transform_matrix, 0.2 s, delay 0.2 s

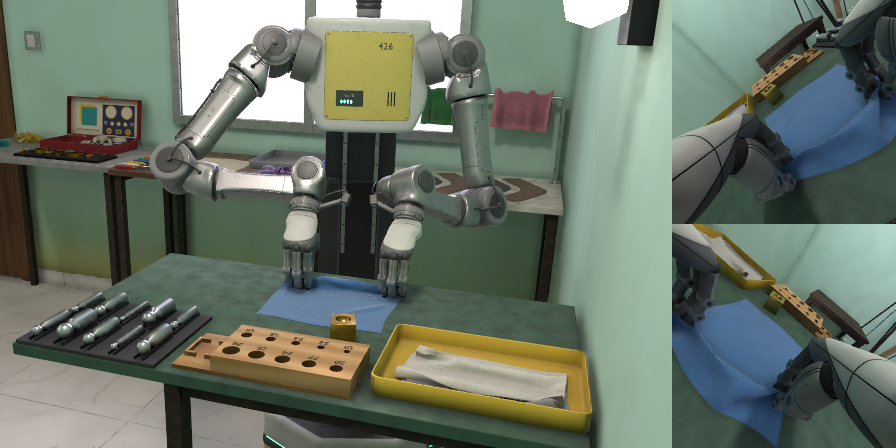R 478 -145 798, 2 -1 -100, 98 -18 2, 1, tips 17 40 134, 25 58 136, 6 58 136, -11 58 131. L 513 36 796, 2 -1 -100, -95 31 -2, 8, tips 16 -36 134, 25 -62 135, 7 -59 135, -11 -56 132. Base. Camera 1780 -116 1303, -96 3 -28, 2 100 2
right matrix: 0.176 0.984 0.018 0.478 0.984 -0.176 -0.006 -0.145 -0.003 0.019 -1.000 0.798; gripper: 0.001; thumb: 0.017 0.040 0.134; index: 0.025 0.058 0.136; middle: 0.006 0.058 0.136; ring: -0.011 0.058 0.131
left matrix: -0.310 -0.951 0.020 0.513 -0.951 0.310 -0.007 0.036 0.000 -0.022 -1.000 0.796; gripper: 0.008; thumb: 0.016 -0.036 0.134; index: 0.025 -0.062 0.135; middle: 0.007 -0.059 0.135; ring: -0.011 -0.056 0.132
base: 0.000 0.000 0.000

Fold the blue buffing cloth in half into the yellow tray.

right matrix: 0.176 0.984 0.018 0.479 0.984 -0.176 -0.006 -0.145 -0.003 0.019 -1.000 0.798; gripper: 0.000; thumb: 0.018 0.045 0.134; index: 0.024 0.053 0.135; middle: 0.006 0.053 0.135; ring: -0.011 0.052 0.131
left matrix: -0.309 -0.951 0.020 0.513 -0.951 0.309 -0.007 0.036 0.001 -0.021 -1.000 0.796; gripper: 0.001; thumb: 0.017 -0.042 0.134; index: 0.025 -0.054 0.135; middle: 0.007 -0.051 0.135; ring: -0.011 -0.052 0.132
